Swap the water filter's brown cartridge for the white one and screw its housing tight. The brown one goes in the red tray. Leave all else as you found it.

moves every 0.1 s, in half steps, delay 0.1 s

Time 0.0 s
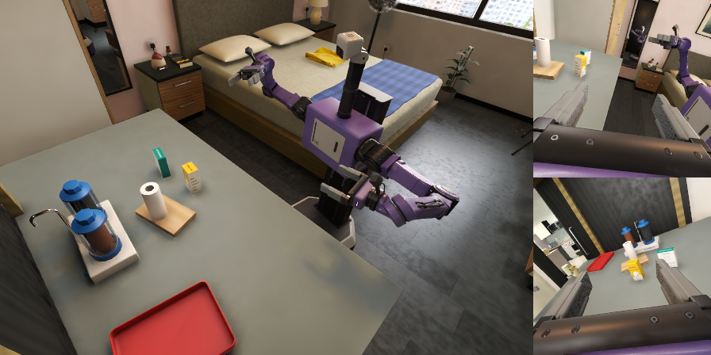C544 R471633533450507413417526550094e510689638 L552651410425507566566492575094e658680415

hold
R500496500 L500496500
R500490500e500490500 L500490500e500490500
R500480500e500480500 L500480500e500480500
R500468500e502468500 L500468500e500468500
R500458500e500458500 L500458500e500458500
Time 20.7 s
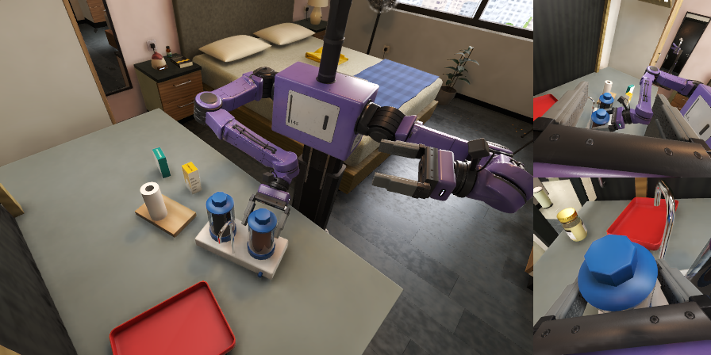C544 R497670371465550421409499540094e450623462 L555590358408507537537493593074e654618398

R518490543 L479520508450506505500
R522484560 L471530511428510507500
R519476573500498500500 L463536512408516509500
R505468576500494500500 L459542512396520510500
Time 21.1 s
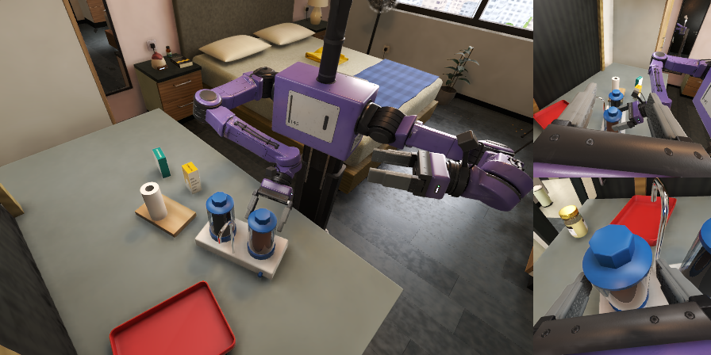C544 R500668380465550421408499540094e449619463 L550594359409518537542531585072e652616397

R481456572500490500500 L457544512393526512500
R452446563500484500500 L455544512392532510500
R424440551500480498500 L455544512392538510500
R403440537500476498500 L455544512394542508500e474478482
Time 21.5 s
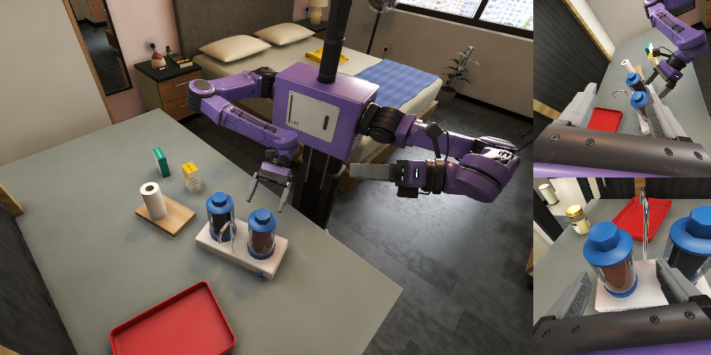C544 R496661390471550418406499533094e438615477 L544601361413534536548574547072e649610394

R390444526498474500500 L455544512396546508500e472478483
R387452515496476500470 L457544512400550507500
R394462506494478501500 L459542510402554507500
R412472502496482500500 L461544510404560507500
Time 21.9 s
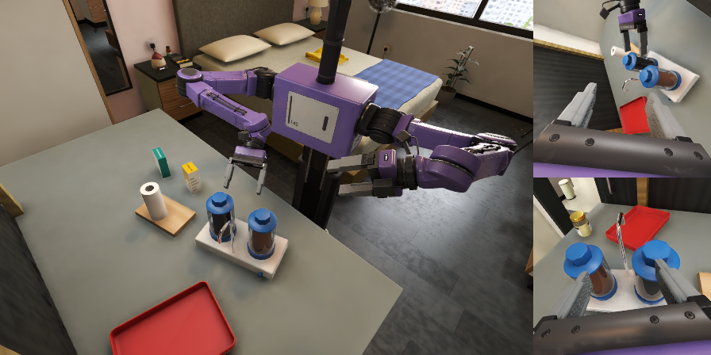C544 R475651395485549414402500517064e427618504 L535610364422553532546584472072e644606391

R438482500496486500500 L461544510406564505500
R462488500 L461544510410568504500
R482494498 L461544510414572502500
L461544510416576502500
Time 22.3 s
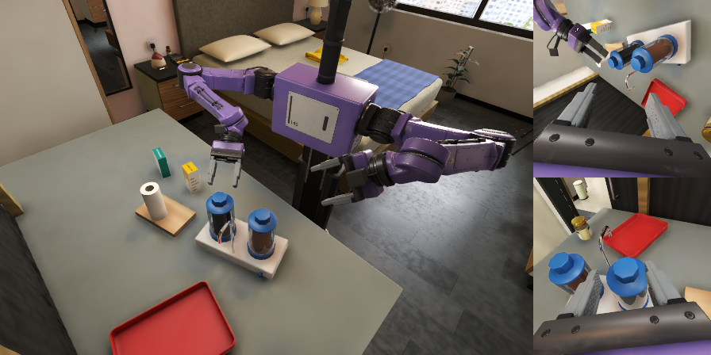C544 R467648395490547412401500511064e426619514 L529617365431566528525559423072e637601388

L463542510420578499500
L461542510424582499500
L461542510427586497500e444486477
L461542510431588496500e437490476
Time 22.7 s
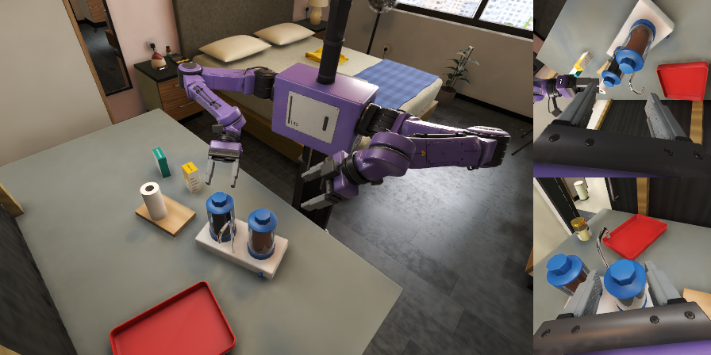C544 R466648395490547412401500511064e426619513 L521626367445581523473509404072e627597384

L461542510435592494500e438494478
L461540510439594492500e434494480
L461540510443596491500
L461540510447598491500
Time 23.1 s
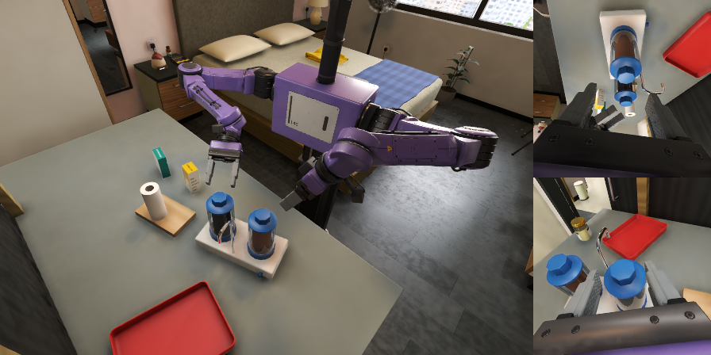C544 R466648395490547412401500511064e426619513 L514633369461590517425480437072e616596381

L463540510451600489500
L463540510455602486500
L463540510460604484500e421510489
L461538510466606483500e417514492
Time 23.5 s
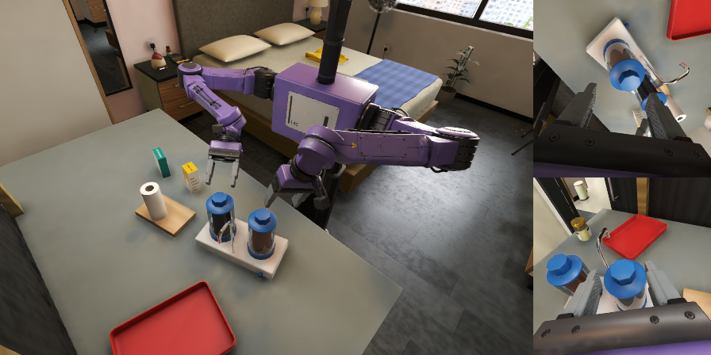C544 R466648395490547412401500511064e426619513 L507640371477597510403477499072e602596379

L463538510470606481500e415520494
L465536509474602480500
L469532509480592480500
L472526507486576483500
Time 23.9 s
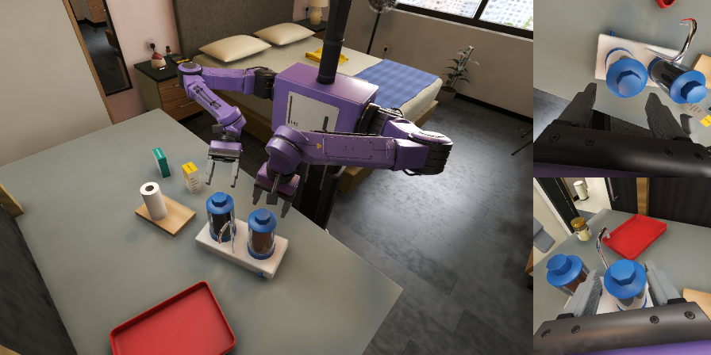C544 R466648395490547412401500511064e426619513 L501646372492600504416491554072e588600378

L480518506493554487500
L490512503495532492500
L496506500498516496500
L500502500
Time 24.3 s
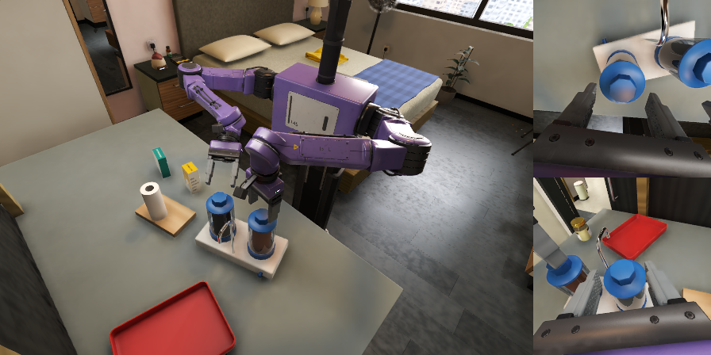C544 R466648395490547412401500511064e426619513 L498650373500600500438500578072e581601379

hold
hold
hold
R499504494 L500502500500506500500
R499510486 L500508500500516502500
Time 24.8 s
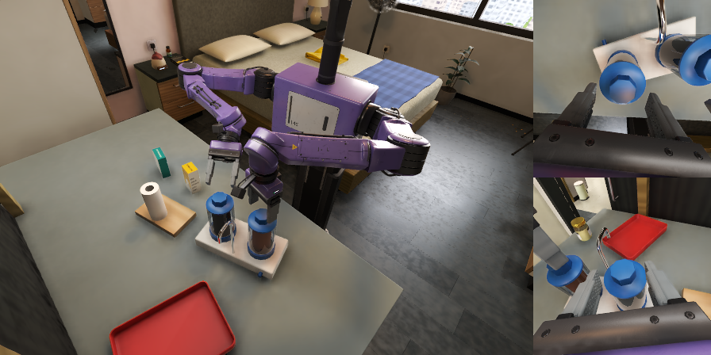C544 R466648395490547412401500511064e426619513 L498650373500600500439500579072e581601379

R500522474 L502518502500534502500e503526490
R498530462 L502526502500550500500e503536488
R498532456 L502530502500558500500
R498526458 L502530502500560500500
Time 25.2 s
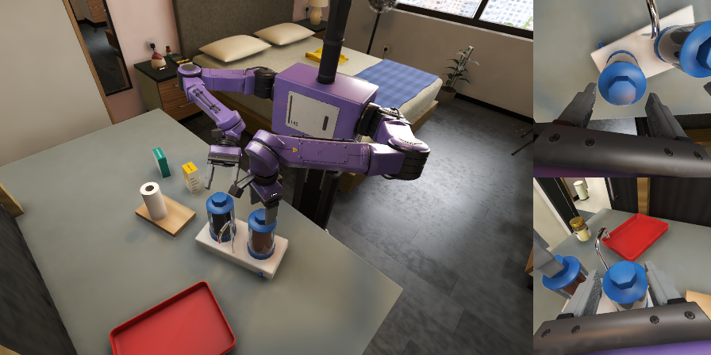C544 R466652389490547412401500511064e426620508 L498653373500600500462500592072e582606378

R497516470 L500524504500548500500
R498508482 L500516504500534500500
L500508502500518500500
R500500498500500500477 L500504502500508500460
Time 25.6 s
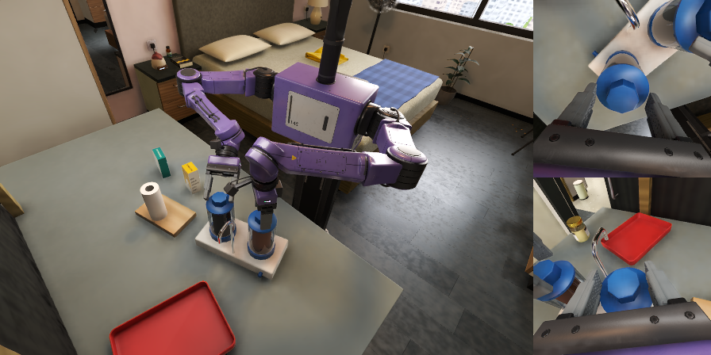C544 R465655385490547412401500511064e427621504 L498657374500600500485500599072e582610377

L502500500500502500460
L500500500500500500460
L500500500500500500460
L500500500500500500490
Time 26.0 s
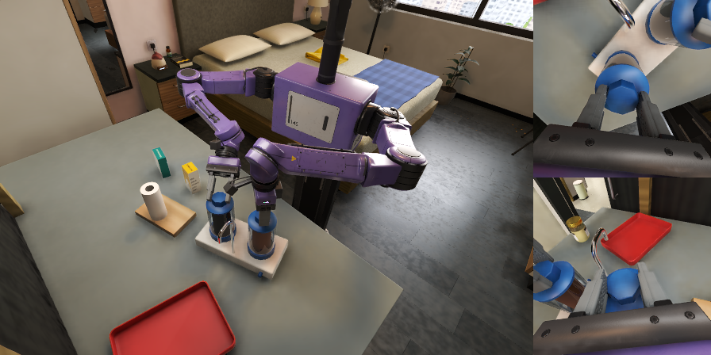C544 R465655385490547412401500511045e427621504 L498657374500600500486500599045e582610377

R500500500500500500496 L500500500500500500490
L500500500500500500490
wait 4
L500500500500478500500
L500498500500452500500
L500498500500416500500e503478506
L500498500500392500500
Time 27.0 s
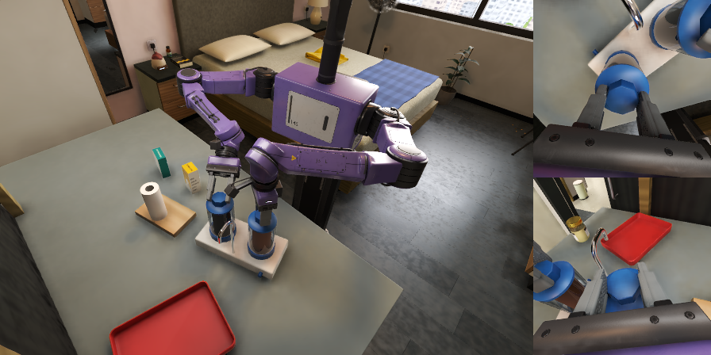C544 R465655385490547412401500511045e427621504 L498657374500600500455500590045e582607377

L500498500500378500500
L500498500500374502500e501458512
L500498500500374502500
L500498500500372502500e497464512
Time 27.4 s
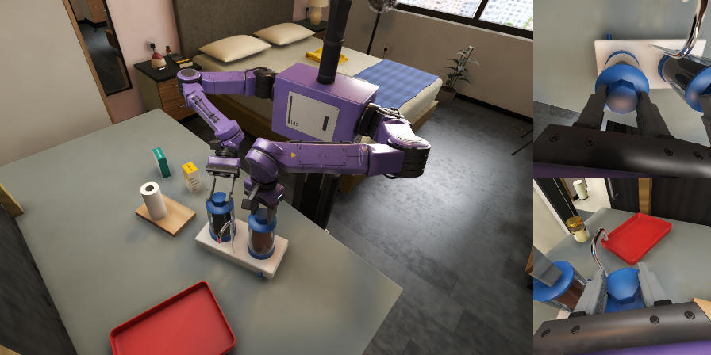C544 R465655385490547412401500511045e427621504 L498657374500600500406500534045e582600379

L500498500500372502500
L500498500500372500500
L500498500500374500500e496460520
L500498500500374500500
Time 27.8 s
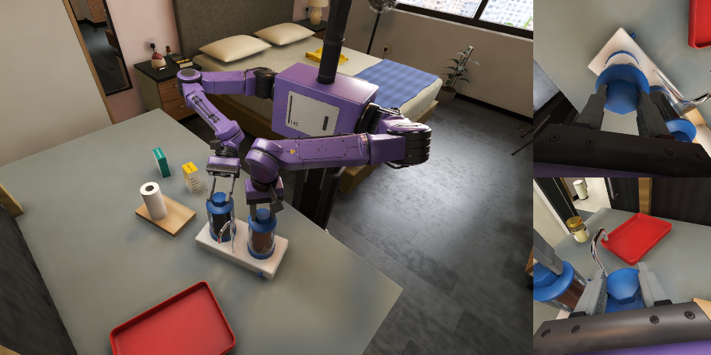C544 R465655385490547412401500511045e427621504 L498657374500600500410500457045e581593382

L500498500498374500500
L498498500498372500500e490460525
L498498500498372500500
L498498500498374500500
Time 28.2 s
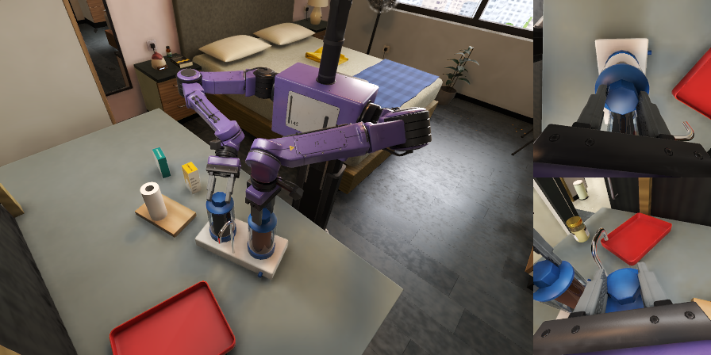C544 R465655385490547412401500511045e427621504 L498657374500600500457500410045e580586387

L498498500498374500500
L498498500500374500500e483464536
L500498500500372498500
L500498500500372498500
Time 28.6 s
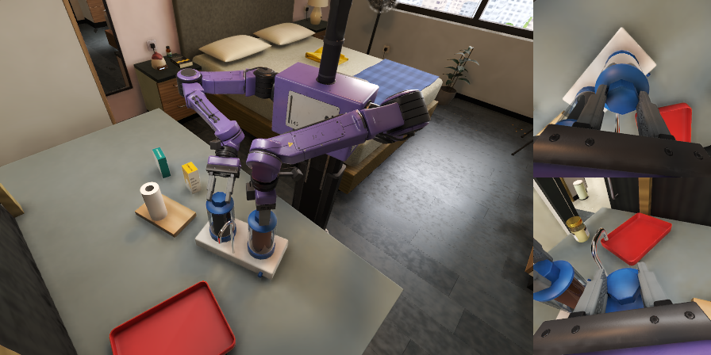C544 R465655385490547412401500511045e427622504 L498657374500600500542500409045e577580393

L500498500500372498500e477468538
L498498500500374500500
L500498500500374500500
L500498500500374498500
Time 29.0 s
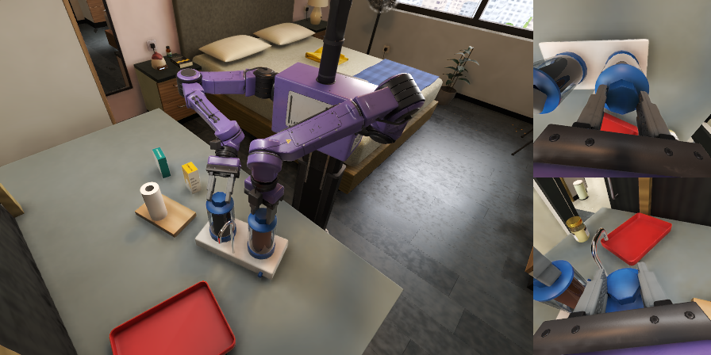C544 R465655385490547412401500511045e427621504 L498656374500600500590500456045e573574400

L498498500500372498500e472478545
L500498500500376498500
L500498500500392498500
L500498500498416498500
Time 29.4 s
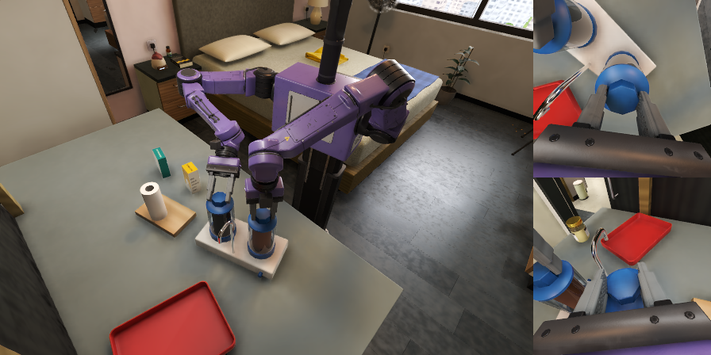C544 R465655385490547412401500511045e427621504 L498656374500600501596500529045e568570408

L500498500498450498500
L500498500500476498500
hold
hold
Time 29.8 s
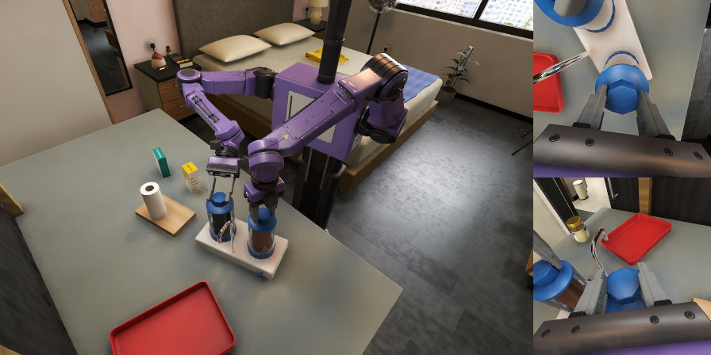C544 R465655385490547412401500511045e427621504 L498656374500600500587500550045e567569411

hold
L500498500500512498512
L500498500500528498500
L500500500500558498500
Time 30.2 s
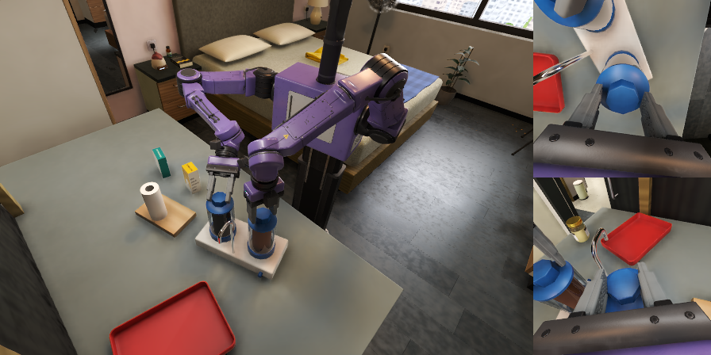C544 R465655385490547412401500511045e427621504 L498656374500600500590500544057e567569410

L502502500500584500500e523514466
L502502500500608500500
L502500500500624500500
L500500500500632500500e528526451
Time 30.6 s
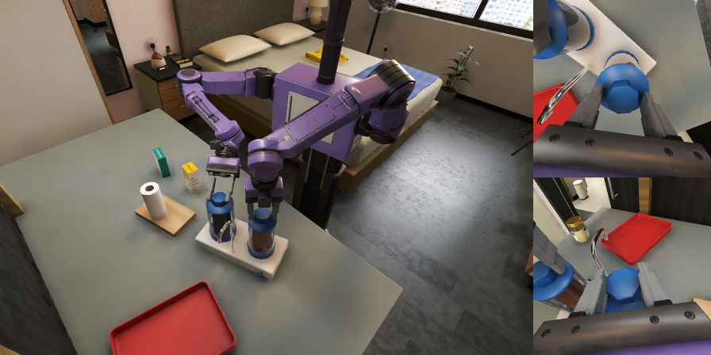C544 R465655385490547412401500511045e427622504 L498656374500600500597500476057e571572404

L500500500500634500500
L500500500500632500500
L500500500500632500500e524534454
L500500502500634500500
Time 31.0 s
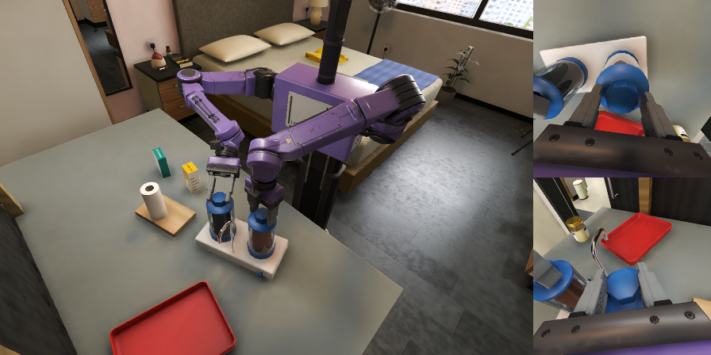C544 R465655385490547412401500511045e427621504 L498656374500600500558500418057e576577396

L500500500500634500500
L502500500500634500500e519540462
L500500500500634500500
L500500500500634500500
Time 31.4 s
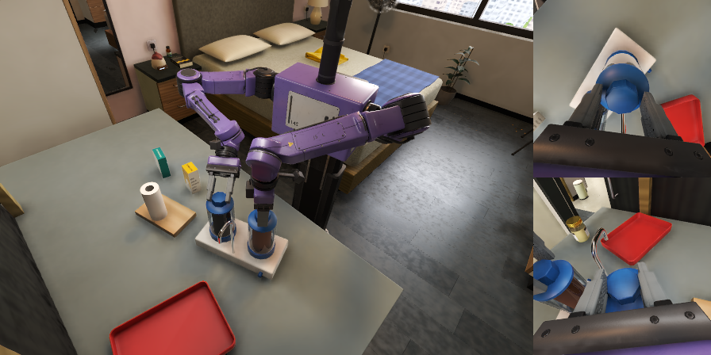C544 R465655385490547412401500511045e427621504 L498656374500600500479500402057e579584389

L500500500500634500500e513542469
L500500500500632500500
L500500500500632500500e511546471
L500500500498634500500
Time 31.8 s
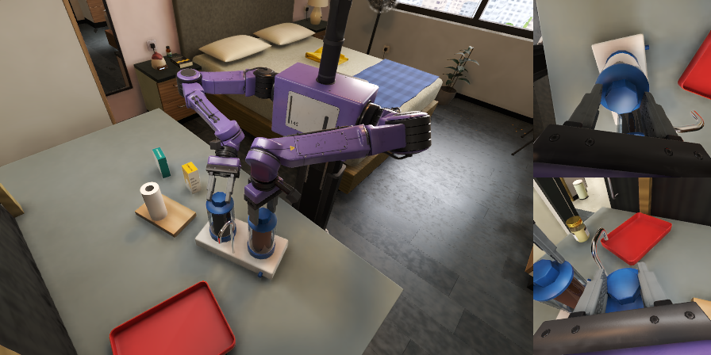C544 R465655385490547412401500511045e427621504 L498656373500600500415500448057e581591383

L500500502498634500500
L500500502500634500500e506546479
L500500500500634500500
L500500500500634500500
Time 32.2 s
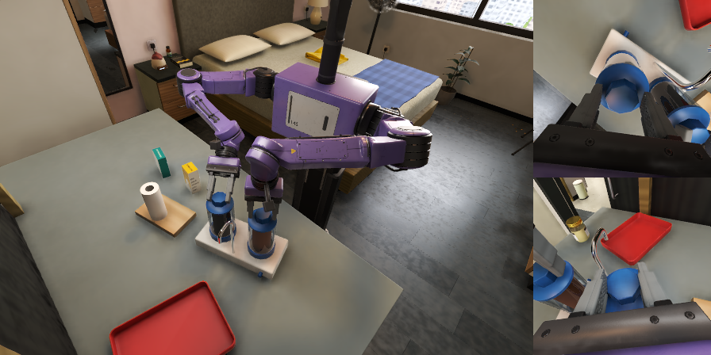C544 R465655385490547412401500511045e427621504 L498656374500600500404500527057e582599380

L500500500500630500500e501542486
L500500502500616500500
L500500500500594500500
L500500500500558500500
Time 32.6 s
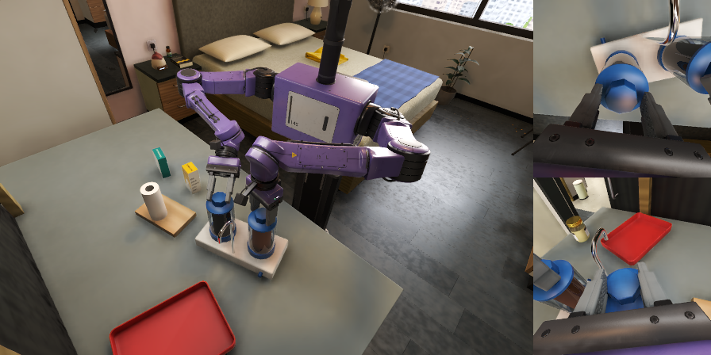C544 R465655385490547412401500511045e427621504 L498656374500600500451500587057e582606378

L500500500500526500460
L500500500500494500460
L500500500500470500460
L500500500500440500490e500486504
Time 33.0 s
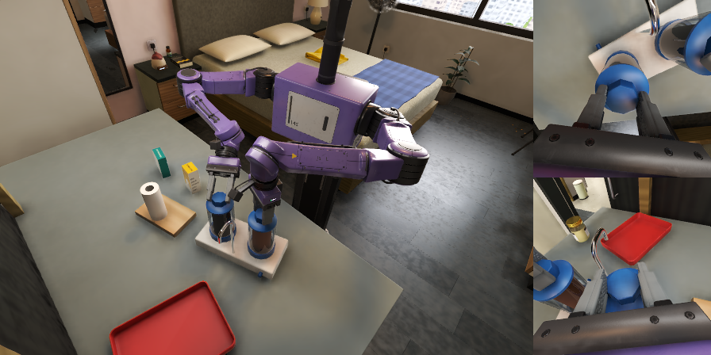C544 R465655385490547412401500511045e427621504 L498656374500600500447500585044e582606378

L500500500500414500490
L500500500500390500490
L500500500500376500500e501464512
L500500500500368500500
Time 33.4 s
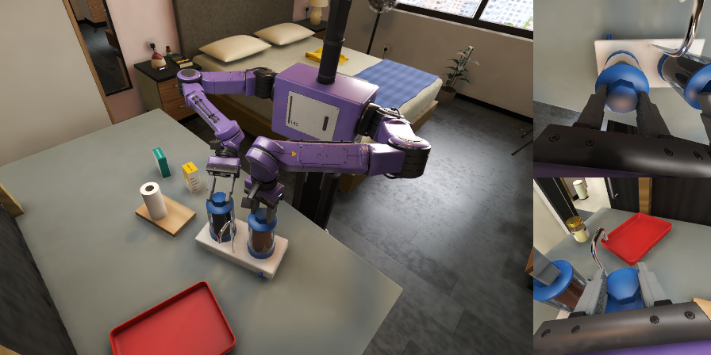C544 R465655385490547412401500511045e427621504 L498656374500600500406500534044e582600379

L500498500500366500500
L500498500500366500500e496456520
L500498500500366500500
L500498500500366500500
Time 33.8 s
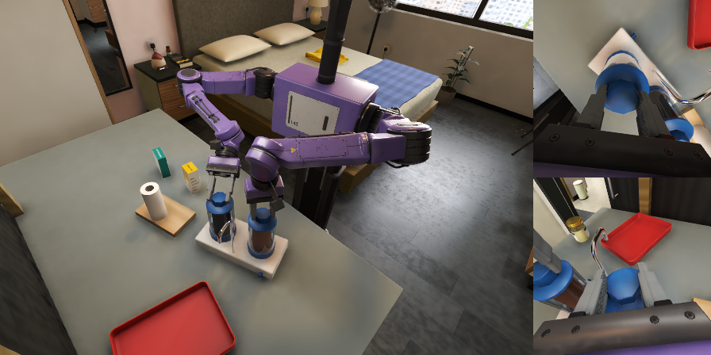C544 R465655385490547412401500511045e427621504 L498656374500600500407500463044e582593383

L500498500500366500500e492458525
L500498500500366500500
L500498500500366500500
L500498500500366500500e485458534
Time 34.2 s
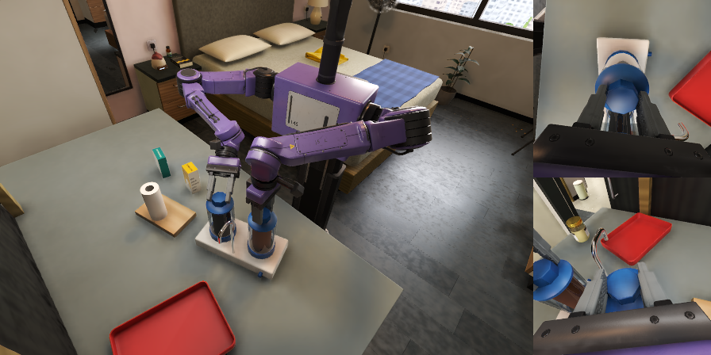C544 R465655385490547412401500511045e427621504 L498656374500600500464500407044e580585387

L500498500500366498500
L500498500500366498500e481464538
L500498500500366498500
L500498500500366498500
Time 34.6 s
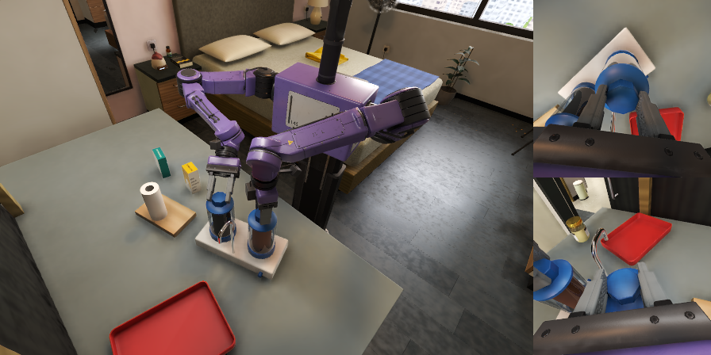C544 R465655385490547412401500511045e427622504 L498656374500600500544500410044e577578394

L500496500500366498500e476466544
L500496502500366500500
L500496500500366500500
L500494502500366500500e472474549
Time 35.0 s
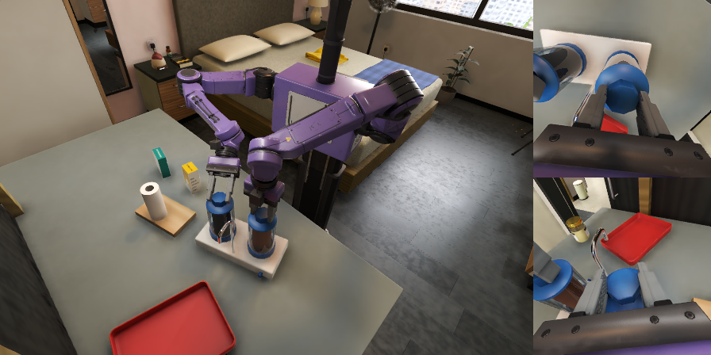C544 R465655385490547412401500511045e427621504 L498655374500600501598500481044e572573402

L500494502500366500500
L500494502500366498500
L500492502500366498500e468484549
L500492502500366498500e468488549
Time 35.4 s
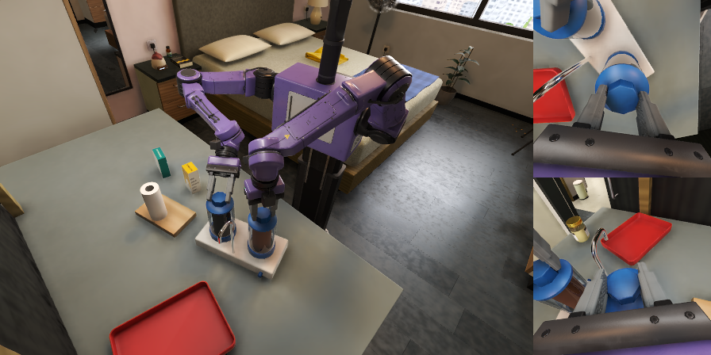C544 R465655385490547412401500511045e427621504 L498655374499600501581500559044e567569411

L500492502500370498500e468490547
L500490502500386498500e472494543
L500490502500410498500
L500496500500446498500
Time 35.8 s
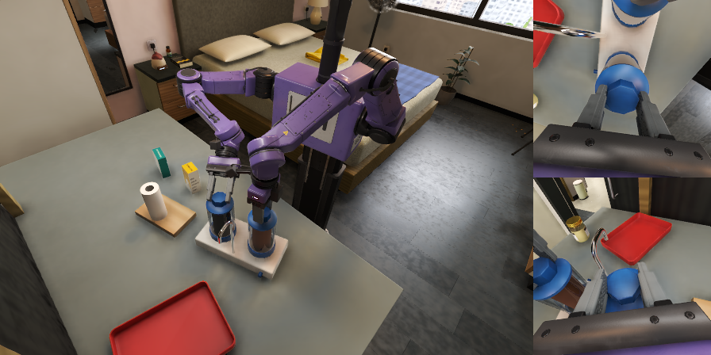C544 R465655385490547412401500511045e427621504 L498654374500600500527500596044e562568418

hold
L502500498500494500500
L502500500
hold
